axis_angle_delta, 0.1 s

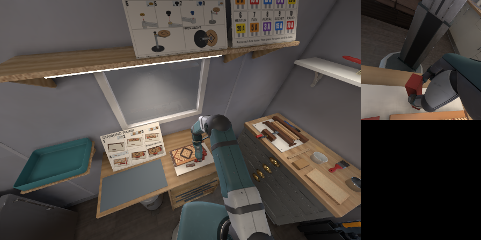R 481 136 104, 14 -20 -97, -99 -6 -13, 11, tips 16 29 124, 16 65 125, 7 45 63. Base. Camera 20 191 942, 69 15 -70, 21 -98 0

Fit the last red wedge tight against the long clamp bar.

position: 0.2 -1.6 -1.2; rotation: 0.93 0.20 0.32 1.6; gripper: 0.0; thumb: 0.1 1.1 -0.3; index: 0.1 -1.2 -0.3; middle: 0.0 0.0 0.0
